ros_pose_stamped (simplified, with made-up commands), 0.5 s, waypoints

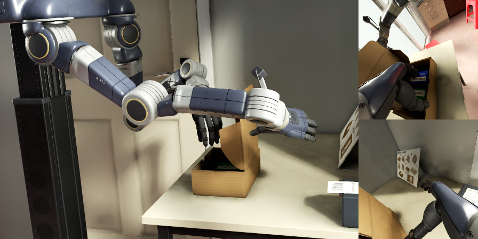R 643 -68 187, -41 71 -57, 86 50 0, 96, tips 15 -28 114, 21 118 117, 4 119 118, -12 118 115, -28 115 94. L 394 64 122, 7 -8 -99, -50 86 -11, 71, tips 15 -4 125, 21 -90 126, 4 -91 125, -13 -91 121, -27 -91 108. Base. Camera 817 -1288 498, -34 92 -21, 94 33 -7
right_pose: {position: {x: 0.6432, y: -0.0677, z: 0.1868}, orientation: {x: -0.442, y: -0.769, z: -0.230, w: 0.402}}
right_gripper: {position: 0.0960}
right_thumb: {thumb_x: 0.0151, thumb_y: -0.0283, thumb_z: 0.1136}
right_index: {index_x: 0.0210, index_y: 0.1181, index_z: 0.1168}
right_middle: {middle_x: 0.0043, middle_y: 0.1188, middle_z: 0.1180}
right_ring: {ring_x: -0.0125, ring_y: 0.1180, ring_z: 0.1148}
right_little: {little_x: -0.0280, little_y: 0.1153, little_z: 0.0940}
left_pose: {position: {x: 0.3940, y: 0.0642, z: 0.1224}, orientation: {x: -0.262, y: 0.963, z: -0.050, w: 0.023}}
left_gripper: {position: 0.0710}
left_thumb: {thumb_x: 0.0152, thumb_y: -0.0041, thumb_z: 0.1247}
left_index: {index_x: 0.0213, index_y: -0.0897, index_z: 0.1256}
left_middle: {middle_x: 0.0035, middle_y: -0.0905, middle_z: 0.1250}
left_ring: {ring_x: -0.0129, ring_y: -0.0914, ring_z: 0.1215}
left_little: {little_x: -0.0271, little_y: -0.0913, little_z: 0.1084}
base: {forward: 0.0000, left: 0.0000, turn_left: 0.000}

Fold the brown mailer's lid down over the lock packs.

right_pose: {position: {x: 0.6433, y: -0.0244, z: 0.1897}, orientation: {x: -0.442, y: -0.768, z: -0.230, w: 0.402}}
right_thumb: {thumb_x: 0.0151, thumb_y: -0.0249, thumb_z: 0.1163}
right_index: {index_x: 0.0209, index_y: 0.1164, index_z: 0.1177}
right_middle: {middle_x: 0.0043, middle_y: 0.1169, middle_z: 0.1186}
right_ring: {ring_x: -0.0125, ring_y: 0.1176, ring_z: 0.1150}
right_little: {little_x: -0.0281, little_y: 0.1154, little_z: 0.0939}
left_pose: {position: {x: 0.3707, y: 0.1615, z: 0.1076}, orientation: {x: -0.107, y: 0.966, z: -0.234, w: 0.014}}
left_gripper: {position: 0.0723}
left_thumb: {thumb_x: 0.0152, thumb_y: -0.0029, thumb_z: 0.1247}
left_index: {index_x: 0.0214, index_y: -0.0908, index_z: 0.1257}
left_middle: {middle_x: 0.0035, middle_y: -0.0904, middle_z: 0.1250}
left_ring: {ring_x: -0.0129, ring_y: -0.0915, ring_z: 0.1215}
left_little: {little_x: -0.0277, little_y: -0.0925, little_z: 0.1085}
base: {forward: 0.0001, left: 0.0000, turn_left: 0.000}
